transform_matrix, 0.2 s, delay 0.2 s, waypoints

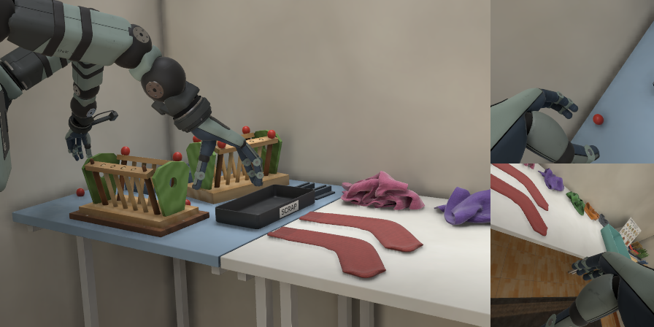R 502 -357 252, -1 0 -100, 100 0 -1, 81, tips 13 -10 103, 18 89 104, 3 90 105, -11 90 102. L 288 598 127, 11 10 -99, 41 -91 -5, 52, tips 13 -7 104, 20 -72 105, 5 -72 105, -8 -34 55. Base. Camera 260 -1486 531, 23 95 -21, 97 -25 -4
right matrix: -0.001 1.000 -0.008 0.502 1.000 0.001 -0.002 -0.357 -0.002 -0.008 -1.000 0.252; gripper: 0.081; thumb: 0.013 -0.010 0.103; index: 0.018 0.089 0.104; middle: 0.003 0.090 0.105; ring: -0.011 0.090 0.102
left matrix: 0.904 0.415 0.107 0.288 0.405 -0.909 0.100 0.598 0.139 -0.046 -0.989 0.127; gripper: 0.052; thumb: 0.013 -0.007 0.104; index: 0.020 -0.072 0.105; middle: 0.005 -0.072 0.105; ring: -0.008 -0.034 0.055
base: 0.000 0.000 0.000

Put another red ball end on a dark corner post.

right matrix: 0.000 1.000 -0.001 0.503 1.000 0.000 -0.001 -0.357 -0.001 -0.001 -1.000 0.252
left matrix: 0.595 0.802 0.057 0.281 0.800 -0.598 0.060 0.627 0.082 0.010 -0.997 0.110; gripper: 0.053; thumb: 0.012 -0.006 0.104; index: 0.020 -0.071 0.105; middle: 0.005 -0.071 0.105
